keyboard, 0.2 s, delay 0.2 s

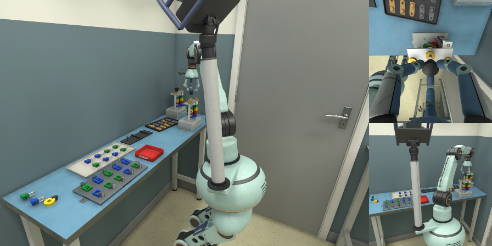R 56 325 1473, 0 100 1, 84 -1 53, 29, tips 0 -22 147, 20 11 146, -20 11 147. Base. Camera 597, 1 36 93, 100 -3 0

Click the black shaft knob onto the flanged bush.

> f4 x15
